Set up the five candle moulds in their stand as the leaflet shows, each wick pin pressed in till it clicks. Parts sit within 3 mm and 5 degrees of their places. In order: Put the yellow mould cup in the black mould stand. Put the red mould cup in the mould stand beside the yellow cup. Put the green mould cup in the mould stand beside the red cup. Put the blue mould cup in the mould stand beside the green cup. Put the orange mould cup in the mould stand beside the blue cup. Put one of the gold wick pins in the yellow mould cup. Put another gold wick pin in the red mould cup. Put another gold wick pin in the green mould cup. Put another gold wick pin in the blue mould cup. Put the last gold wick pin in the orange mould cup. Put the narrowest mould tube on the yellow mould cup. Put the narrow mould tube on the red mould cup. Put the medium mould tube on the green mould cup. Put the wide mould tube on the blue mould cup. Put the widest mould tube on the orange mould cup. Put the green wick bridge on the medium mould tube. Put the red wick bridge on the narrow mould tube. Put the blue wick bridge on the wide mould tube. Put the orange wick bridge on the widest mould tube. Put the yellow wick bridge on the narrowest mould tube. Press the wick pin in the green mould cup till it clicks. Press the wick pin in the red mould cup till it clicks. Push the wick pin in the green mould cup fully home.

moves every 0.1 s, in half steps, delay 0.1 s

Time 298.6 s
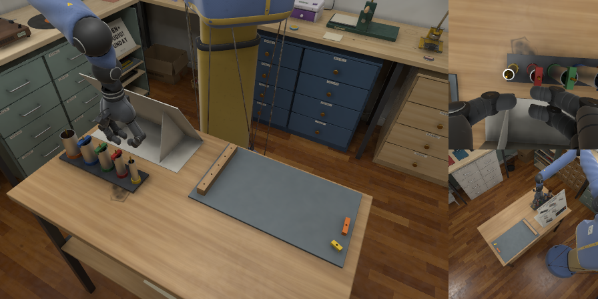C544 R431674438499600500411499545018t500479658i515519660m485519660e351546497

R607510470e567500410
R607510470e570504415
R605510472e572504419
R607510474e580504420
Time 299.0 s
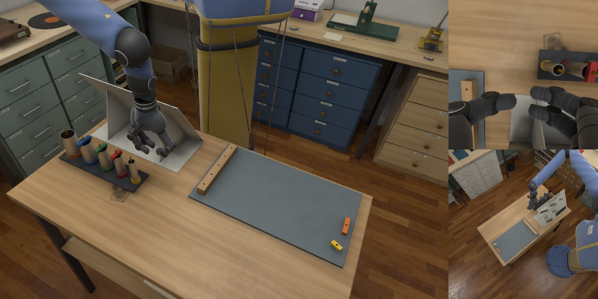C544 R454677431499600501411499545018t500479658i515519660m485519660e368545475

R605510474e579510428
R605508472e580508432
R605508472
R605510472
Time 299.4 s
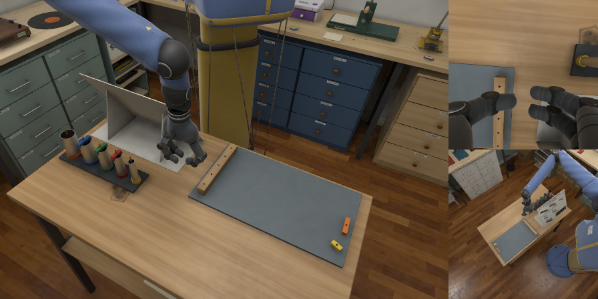C544 R478680424500600501411499545018t500479658i515519660m485519660e387546457

R605510472
R605510472e590514450
R607508470e591512454
R607510470e597512457
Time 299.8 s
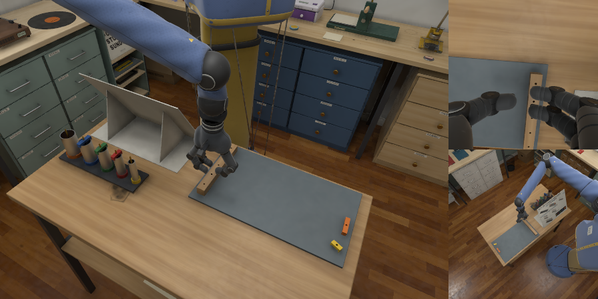C544 R501683417500600501411499545018t500479658i515519660m485519660e409549444

R607510472498498500500
R605508472
R605510472
R605510472
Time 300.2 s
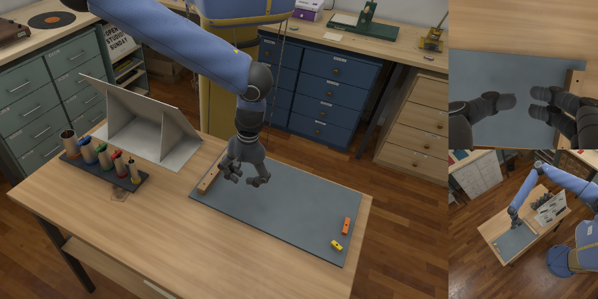C544 R525686410499600501410499544018t500479658i515519660m485519660e432552435

R605510472
R605510472
R605510472e607516489
R607510472e610516493
